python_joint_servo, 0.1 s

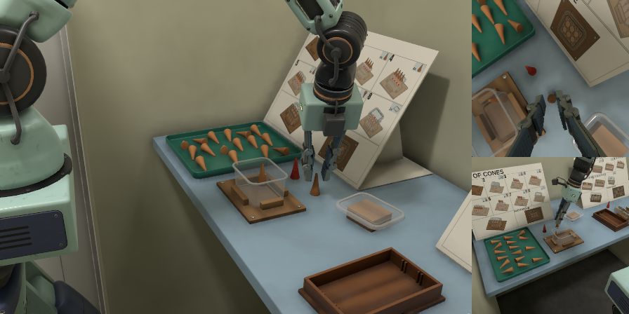R joints -16 40 -19 105 50 42 67, 539 96 56, 8 32 -94, 97 -25 0, 22. Torso joints 346. Camera 128 -667 476, 28 86 -42, 95 -31 0
arm.servo_j([-0.274, 0.699, -0.335, 1.838, 0.868, 0.735, 1.162])
arm.gripper.move(0.022)
torso.move(0.346)

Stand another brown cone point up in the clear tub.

arm.servo_j([-0.489, 0.738, -0.490, 1.764, 0.672, 0.768, 1.443])
